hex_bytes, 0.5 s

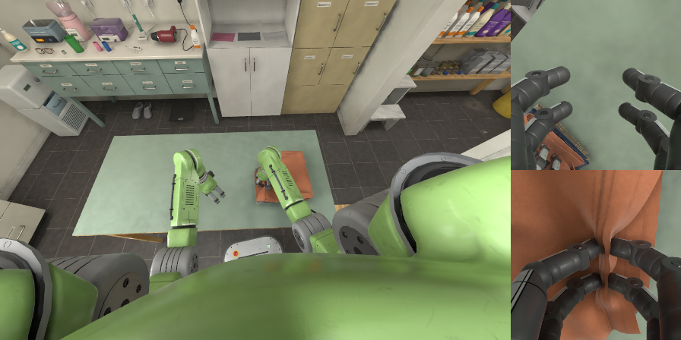R 56 820 347, 0 100 0, -100 0 -3, 2, tips 18 -1 146, 18 17 144, -18 16 145, -18 -1 145. L -187 741 253, 15 98 -12, -77 19 61, 46, tips 18 31 147, 18 -31 147, -18 -31 147, -18 31 147. Base. Head -12 63. Camera 872, 0 89 45, 100 0 0

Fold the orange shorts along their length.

8018007CE800800800FFF800800800800800800800800800800800800800800800800800800A23800800800800800800800800800800800800800800800800800
